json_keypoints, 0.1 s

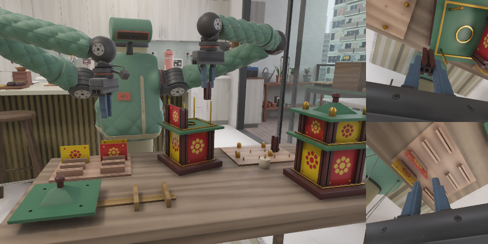R 587 -124 948, 0 0 -100, 88 -47 0, 20. L 578 241 1040, 0 0 -100, 15 -99 0, 20. Camera 1490 -108 1115, -94 26 -22, 27 96 1
{"right": {"points": [586.2, -124.6, 1068.4, 569.2, -114.7, 948.4, 604.3, -133.3, 948.4]}, "left": {"points": [577.4, 241.7, 1159.8, 580.7, 221.4, 1039.8, 574.7, 261.5, 1039.8]}}

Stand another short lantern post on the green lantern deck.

{"right": {"points": [574.9, -168.6, 1050.0, 555.9, -162.7, 930.0, 593.6, -175.2, 930.0]}, "left": {"points": [572.1, 206.7, 1185.3, 574.5, 196.5, 1065.3, 570.1, 216.5, 1065.3]}}
